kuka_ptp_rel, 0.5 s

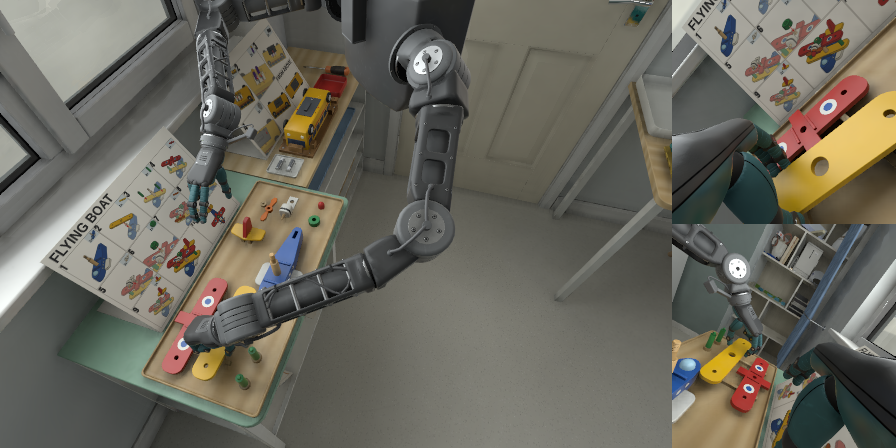R joints 85 21 -104 97 36 -32 65, 547 124 167, 17 28 -94, 68 67 32, 96, tips 15 -12 123, 23 106 124, 6 106 125, -10 41 66. L joints 50 54 -57 66 89 -46 -48, 651 420 57, 12 13 -98, -73 68 0, 47, tips 15 -16 124, 23 -77 125, 7 -78 125, -10 -42 56. Torso joints 269. Base. Camera 500 781 867, -23 -55 -81, -91 42 -3

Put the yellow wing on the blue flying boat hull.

R: PTP_REL {A1 0.16, A2 0.06, A3 0.01, A4 0.15, A5 0.18, A6 -0.07, A7 -0.04}
L: PTP_REL {A1 2.45, A2 2.26, A3 -0.87, A4 3.08, A5 5.58, A6 -5.26, A7 -6.85}
L: GRIP(31.9)
L: SET_thumb({thumb_x 0.1, thumb_y -4.3, thumb_z -1.1})
L: SET_index({index_x -0.1, index_y 3.5, index_z -0.2})
L: SET_middle({middle_x -0.9, middle_y 2.4, middle_z -0.2})
L: SET_ring({ring_x 0.5, ring_y -1.4, ring_z -0.4})
SET_torso({t1 -1.4})
